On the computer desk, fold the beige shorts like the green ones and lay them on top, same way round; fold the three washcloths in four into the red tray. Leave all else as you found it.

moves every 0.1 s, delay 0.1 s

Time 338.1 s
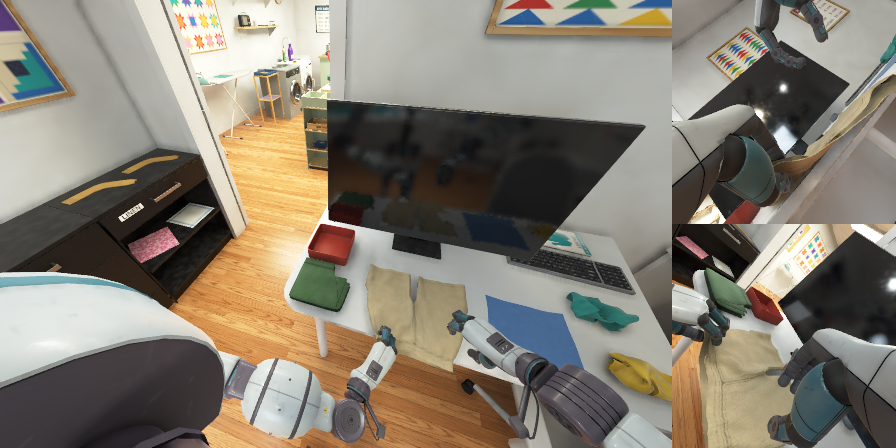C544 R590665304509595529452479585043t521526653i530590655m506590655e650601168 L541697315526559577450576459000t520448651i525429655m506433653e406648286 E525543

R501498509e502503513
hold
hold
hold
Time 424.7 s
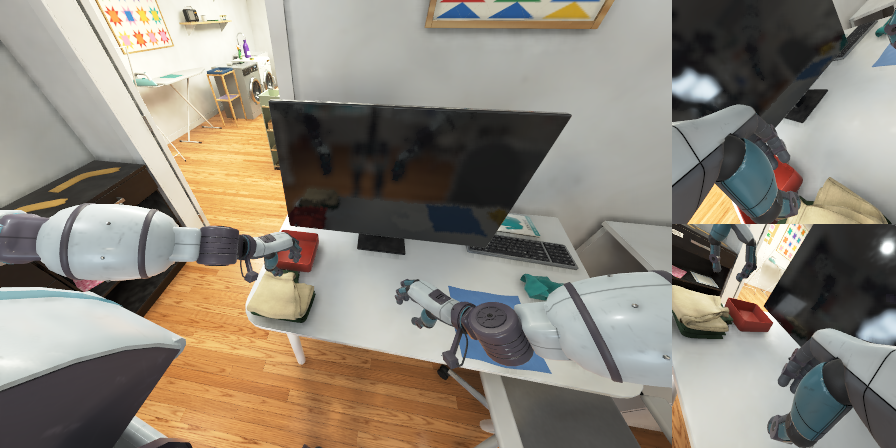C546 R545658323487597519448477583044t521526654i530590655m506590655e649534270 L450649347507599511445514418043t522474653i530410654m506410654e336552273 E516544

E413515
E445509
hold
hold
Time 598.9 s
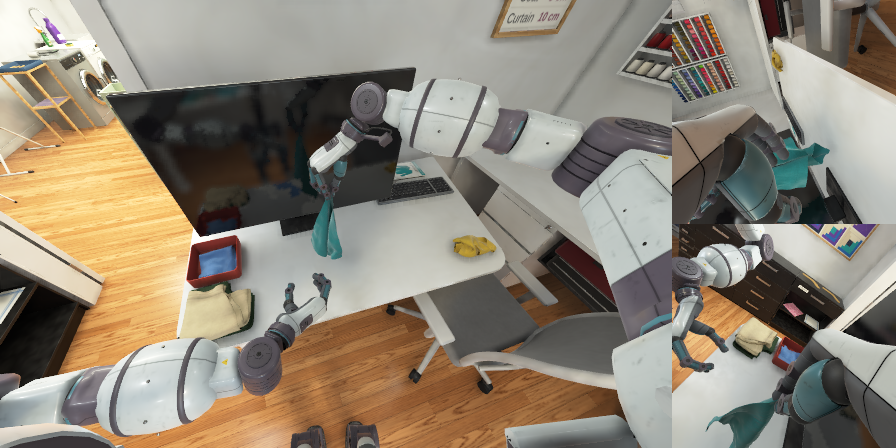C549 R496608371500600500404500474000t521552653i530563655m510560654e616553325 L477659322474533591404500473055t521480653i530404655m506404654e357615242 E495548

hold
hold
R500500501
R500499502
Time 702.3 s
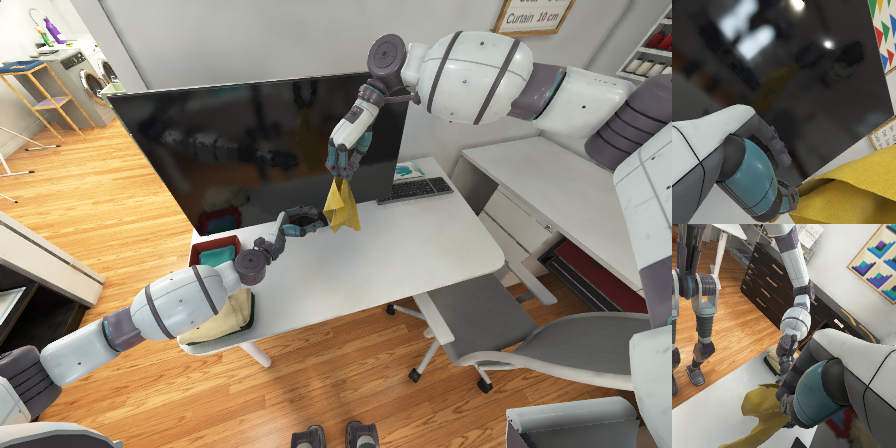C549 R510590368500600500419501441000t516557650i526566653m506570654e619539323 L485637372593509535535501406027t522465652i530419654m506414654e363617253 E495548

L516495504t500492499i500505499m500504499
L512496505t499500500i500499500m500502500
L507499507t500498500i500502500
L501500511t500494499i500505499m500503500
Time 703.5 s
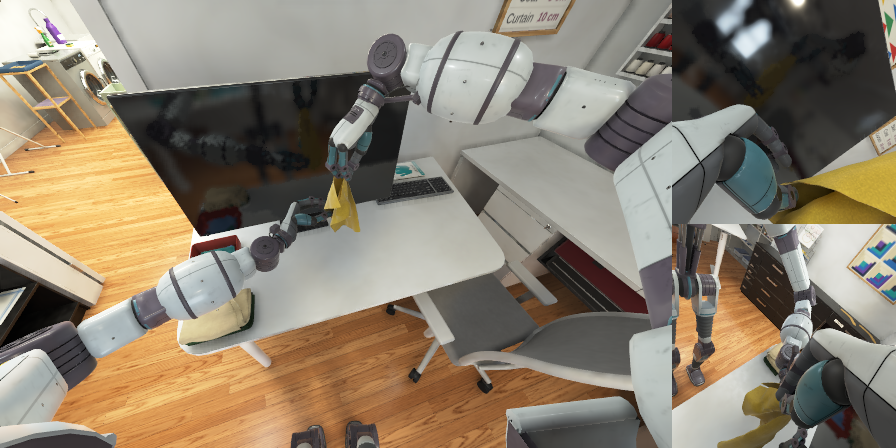C549 R510590368500600500419501441000t516557650i526566653m506570654e619539323 L493638383593509535535501406028t522466653i530418655m506417655e370619263 E495548

hold
hold
hold
hold
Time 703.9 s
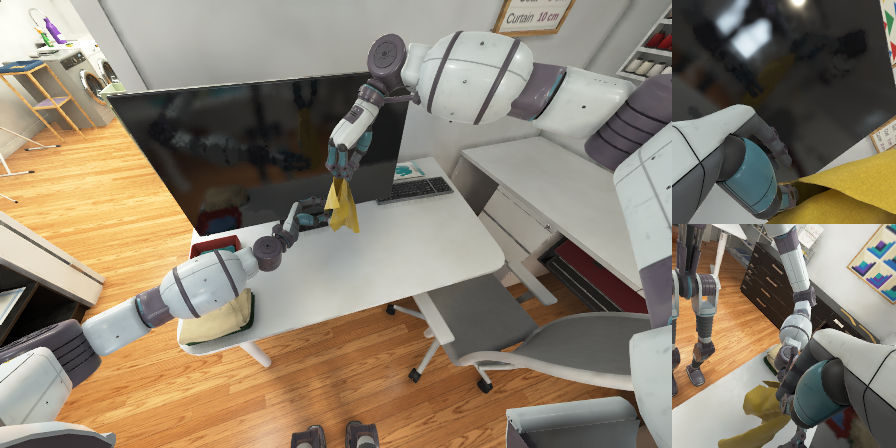C549 R510590368500600500419500441000t516557650i526566653m506570654e619539323 L493638383593509535535501406028t522466653i530418655m506417655e370619263 E495548

hold
hold
hold
hold
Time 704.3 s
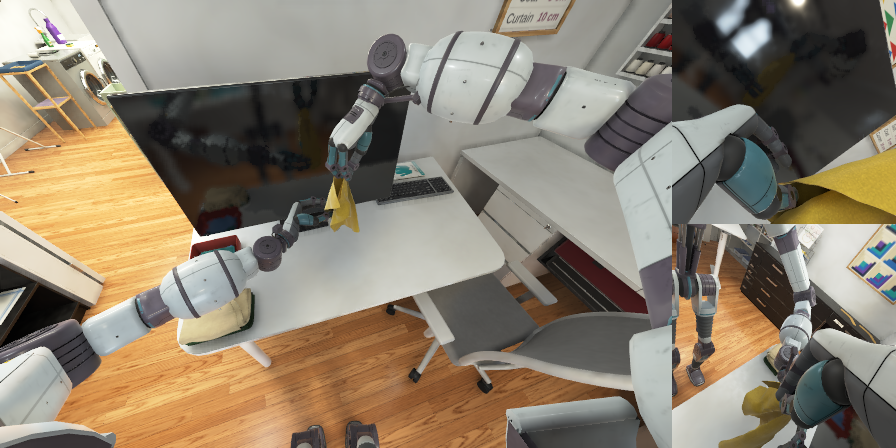C549 R510590368500600500419500441000t516557650i526566653m506570654e619539323 L493638383593509535535501406028t522466653i530418655m506417655e370619263 E495548

hold
hold
hold
hold
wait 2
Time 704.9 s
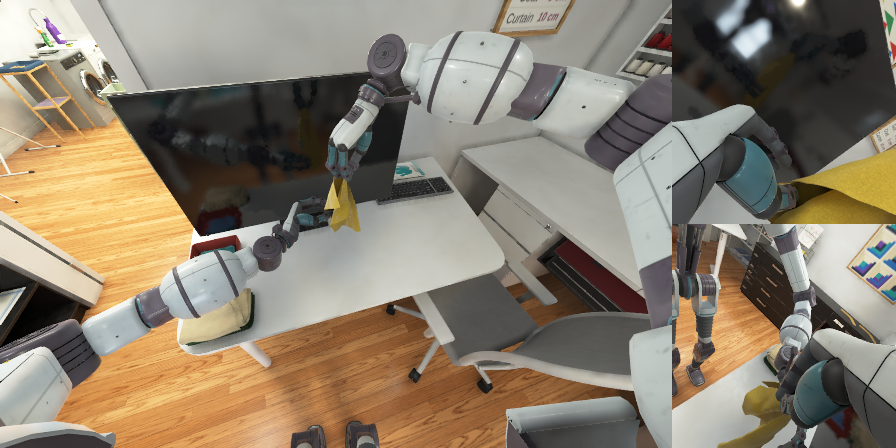C549 R510590368500600500419500441000t516557650i526566653m506570654e619539323 L493638383593509535535501406028t522466653i530418655m506417655e370619263 E495548

hold
hold
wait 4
L500505500
L501511501
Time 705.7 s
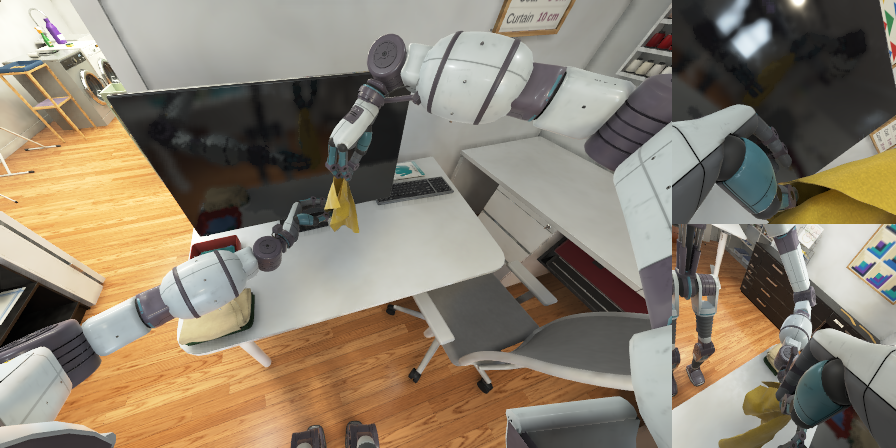C549 R510590368500600500419500441000t516557650i526566653m506570654e619539323 L493639383593509535535501406028t522466653i530418655m506417655e371619263 E495548

L502514501
L502513501
L501513501
L501513501
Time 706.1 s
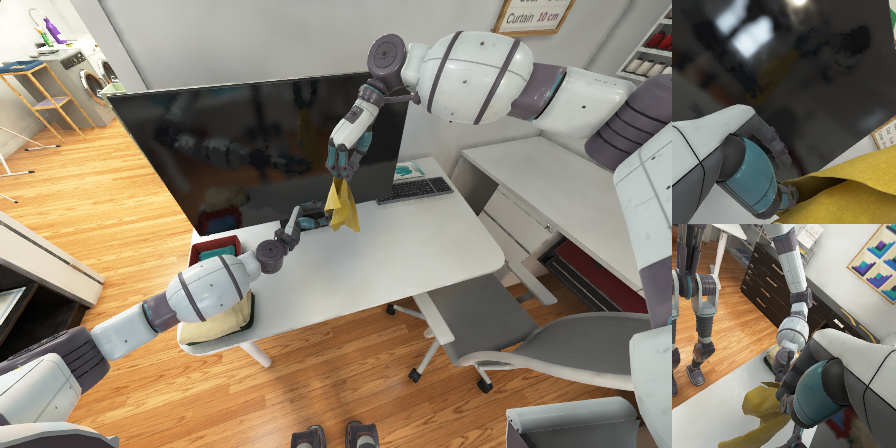C549 R510590368500600500419500441000t516557650i526566653m506570654e619539323 L494644384593509535535501406028t522466653i530418655m506417655e374624261 E495548

L502508501
hold
L500500500
hold
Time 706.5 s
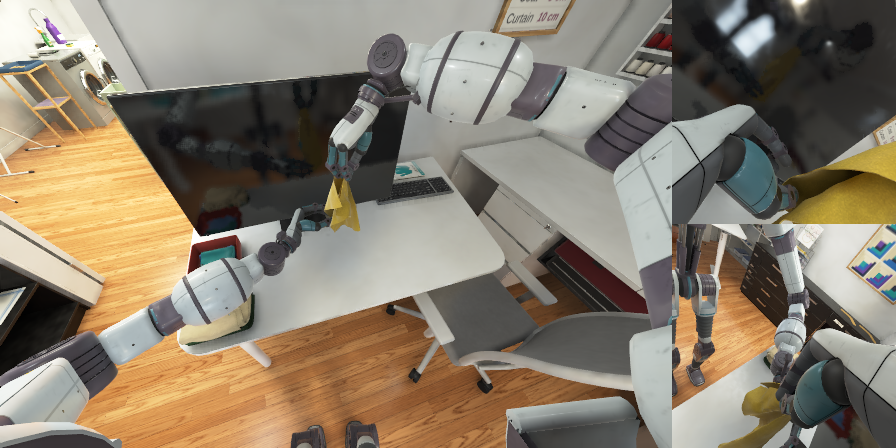C549 R510590368500600500419500441000t516557650i526566653m506570654e619539323 L494646384593509535535501406028t522466653i530418655m506417655e376626260 E495548

hold
hold
hold
L501500501
L503501501t500498500i500502500m500502500
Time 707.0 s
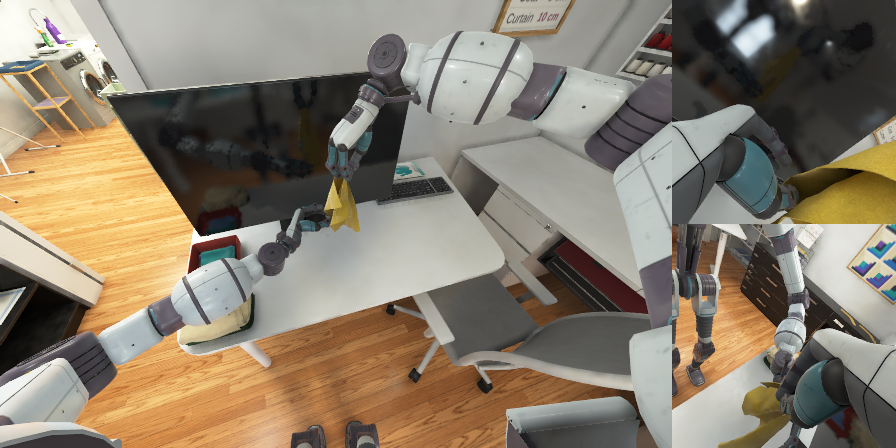C549 R510590368500600500419500441000t516557650i526566653m506570654e619539323 L494646384593509535535501406028t522466653i530418655m506417655e376626260 E495548

L504501500t500496499i500503499m500502499
L503500499t500498500i500502500m500502500
L502499499t500497500i500503500m500504500
L501499498t500493499i500505499m500503499
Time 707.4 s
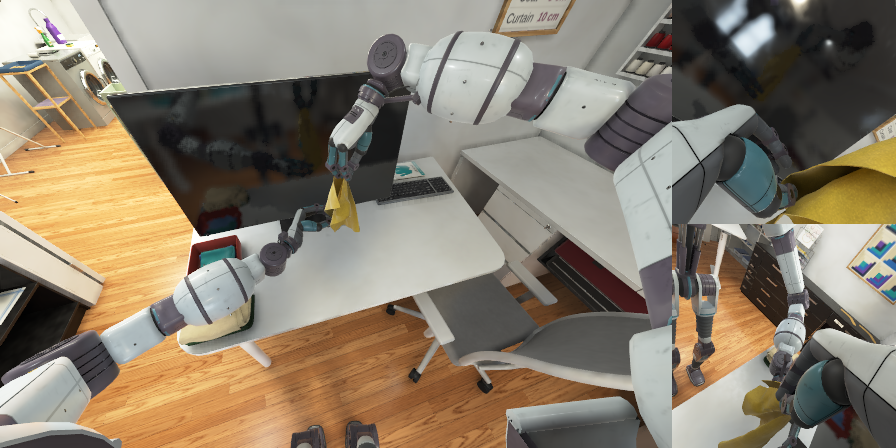C549 R510590368500600500419500441000t516557650i526566653m506570654e619539323 L496646384593509535535501406023t522463653i530420655m506420655e376626261 E495548

L501500498t500501500i500501500m500501500
L501501498t499499500i500503500m500503500
L501500498t499499501i500503501m500504501
L501500497i500504500m500505500
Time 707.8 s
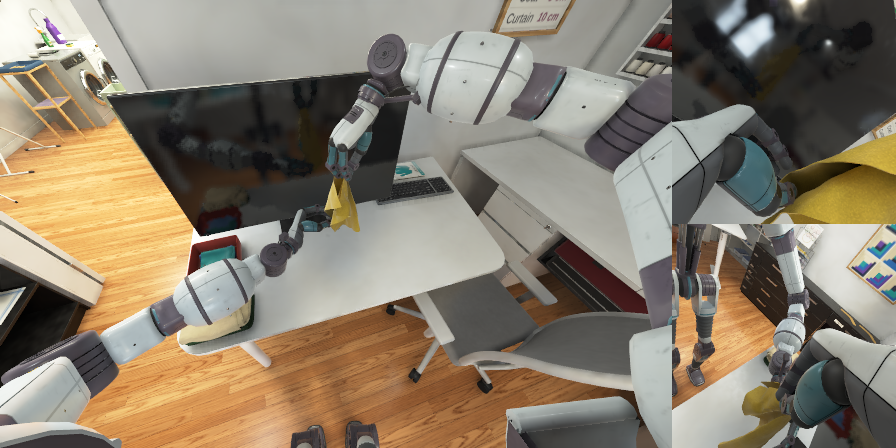C549 R510590368500600500419500441000t516557650i526566653m506570654e619539323 L496647383593509535535501406017t521461653i530424655m506424655e376626260 E495548

L501500497t500496500i500505500m500505500
Lt500495500i500506500m500506500
L501500499t500495500m500505500
Lt500496500i500506500m500506500
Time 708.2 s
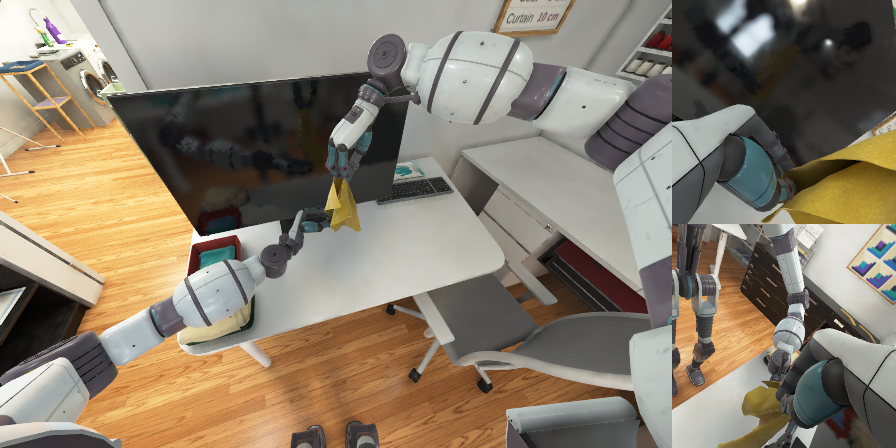C549 R510590368500600500419500441000t516557650i526566653m506570654e619539323 L496647382593509535535501406005t521456653i530431655m506430655e376626260 E495548

Lt500496500i500506500m500506500
Lt500495500i500506500m500506500
Li500506499m500506500
Lt500494500
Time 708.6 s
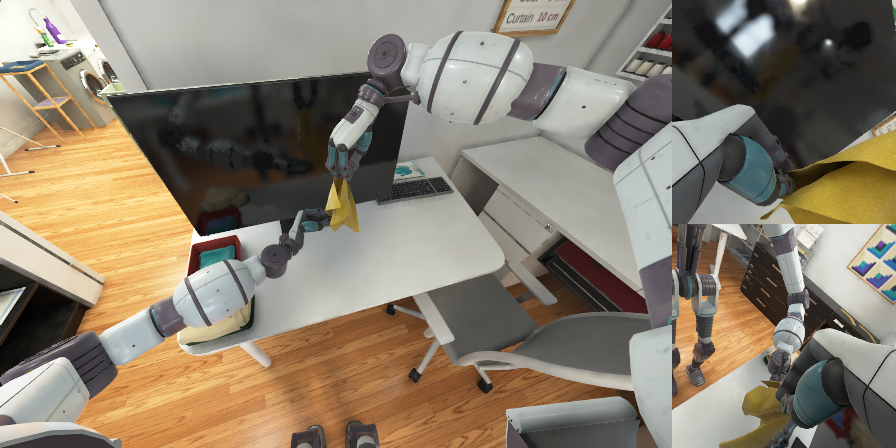C549 R510590368500600500419500441000t516557650i526566653m506570654e619539323 L497646382593509535535501406000t521453654i530435656m506437655e376626260 E495548

Lt500493499
Lt501487496i499511496m500505498
Lt503474490i498520492m501509495
Lt505463482i498528487m502513492
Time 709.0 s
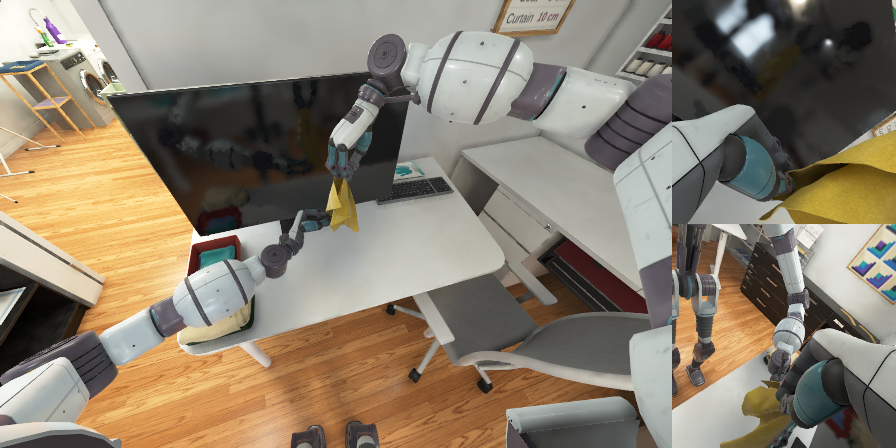C549 R510590368500600500419500441000t516557650i526566653m506570654e619539323 L497646382593509535535501406000t521452654i529435655m505439655e376626260 E495548

Lt505462482
hold
hold
hold
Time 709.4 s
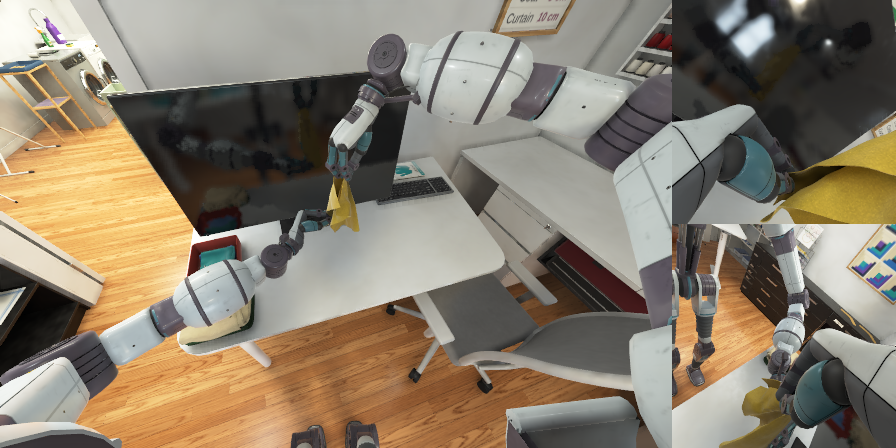C549 R510590368500600500419500441000t516557650i526566653m506570654e619539323 L497646382593509535535501406000t521452654i529436655m511438655e376626260 E495548

hold
hold
hold
Lm496513493
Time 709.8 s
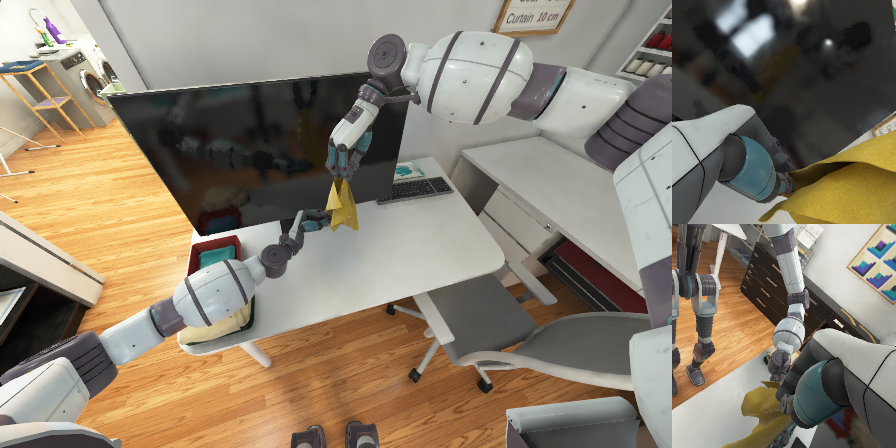C549 R510590368500600500419500441000t516557650i526566653m506570654e619539323 L497646382593509535535501406000t521452654i530436655m511438655e376626260 E495548

hold
hold
hold
hold
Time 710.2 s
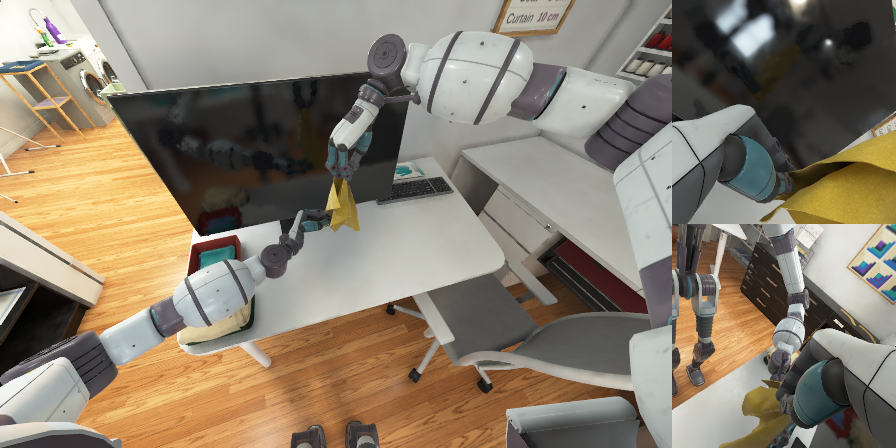C549 R510590368500600500419500441000t516557650i526566653m506570654e619539323 L497646382593509535535501406000t521452654i529436655m509438655e376626260 E495548

hold
hold
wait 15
R500501499 L499499500501501501500
R501502498501500501500 L498498500502503503500
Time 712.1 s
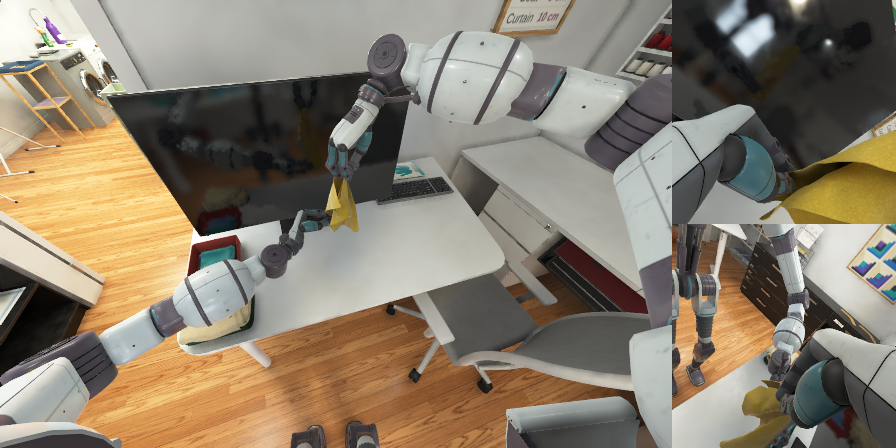C549 R510590368500600500419500441000t516557650i526566653m506570654e619539323 L497646382593509534534501406000t521452654i529436655m509438655e376626260 E495548

R502503497502501501500 L496496501503504506500
R503503496503501502500 L496495501504504508500
R502504495504501502500 L496494501504505509500
R502505494504502502500 L496495500504506509500
